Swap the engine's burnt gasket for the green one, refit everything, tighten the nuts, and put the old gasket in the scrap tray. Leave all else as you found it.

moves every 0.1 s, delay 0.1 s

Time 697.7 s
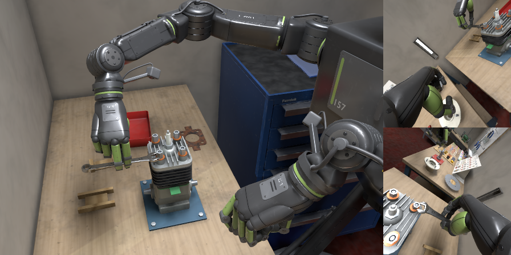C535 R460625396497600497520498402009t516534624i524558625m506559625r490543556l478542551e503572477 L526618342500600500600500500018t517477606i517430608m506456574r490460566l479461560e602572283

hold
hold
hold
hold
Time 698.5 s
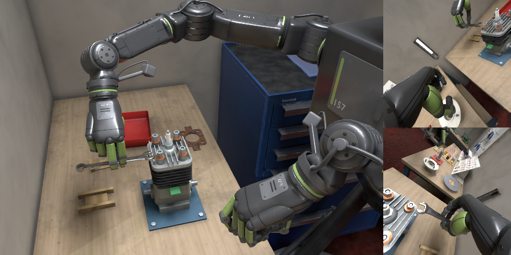C535 R458622394497600497521498402009t515534624i524558625m506559625r490543556l478542551e502570474 L526618342500600500600500500018t517477606i517430608m506456574r490460566l479461560e602572283

R505474510500509500500
R510481521500517500500e511484533
R515489534500528500500e520481550
R520495543500537500500e529481558
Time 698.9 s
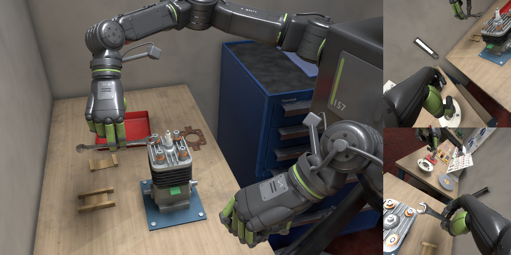C535 R460612399497600498507498400009t515534624i524558625m506559625r490543556l478542551e505564482 L526618341500600500600500500018t517477606i517430608m506456574r490460566l479461560e602572283

R523499545499540500500e533484554
R524499543499540499500e533488545
R523499541499540499500e530499539
R522500541500540499500e526513535
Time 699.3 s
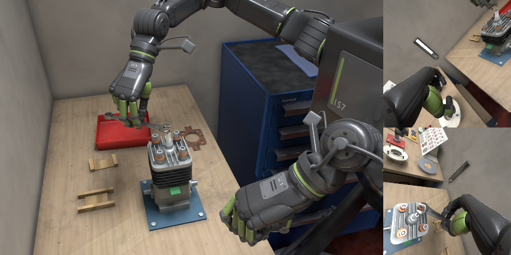C535 R468611418496600498451497413009t515534624i524558625m506559625r490543556l478542551e519557506 L526617342500600500600500500018t517477606i517430608m506456574r490460566l479461560e602572283

R521499543500541499500e523520530
R521499545500541499500
R518504538501535499500
R513511528501526499500
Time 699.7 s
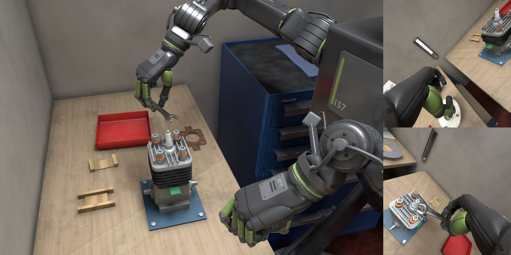C535 R478611437497600498410497456009t515534624i524558625m506559625r490543556l478542551e530565521 L526618342500600500600500500018t517477606i517430608m506456574r490460566l479461560e602572283

R507518516501515499500
R503523505
R502521501
R502516500501500500500
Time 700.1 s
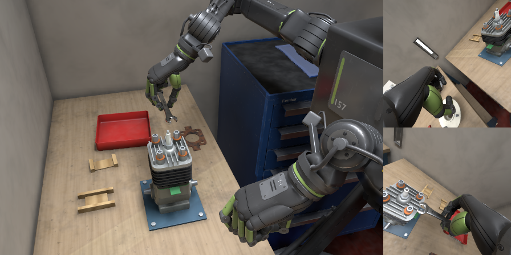C535 R481619445498600499402498480009t515534624i524558625m506559625r490543556l478542551e533569524 L526617342500600500600500500018t517477606i517430608m506456574r490460566l479461560e601572283

R501510500
R501506500
hold
R501500500
